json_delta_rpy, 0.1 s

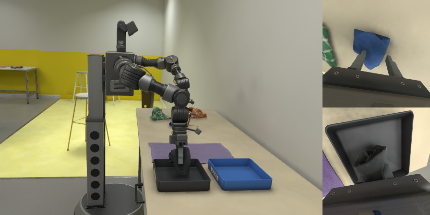R 318 -748 897, 0 -27 -96, 0 -96 27, 30. L 484 0 881, -3 24 -97, 13 -96 -24, 57. Base. Camera 56 -1819 1385, 15 96 -22, 99 -14 5

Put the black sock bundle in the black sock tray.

{"right": {"position": {"x": 0.0, "y": -1.7, "z": -2.7}}}
